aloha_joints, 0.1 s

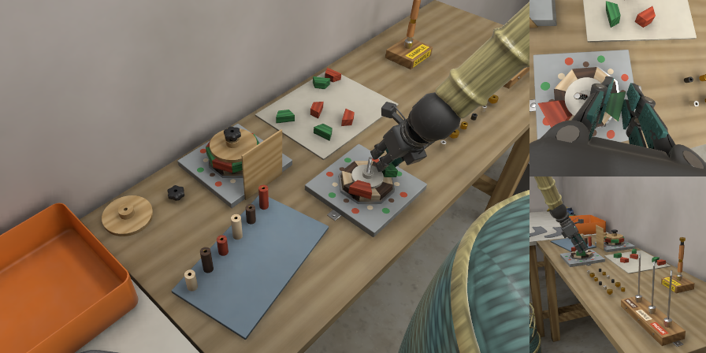R joints 135 17 32 131 -123 -37 -66, 636 -50 80, 49 9 -87, 19 -98 0, 26. Torso joints 586. Camera -130 351 865, 69 -11 -71, -18 -98 -2
[2.352, 0.288, 0.564, 2.292, -2.150, -0.644, -1.158, 0.23, 0.586]

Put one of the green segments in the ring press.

[2.352, 0.290, 0.562, 2.292, -2.155, -0.639, -1.164, 0.36, 0.586]
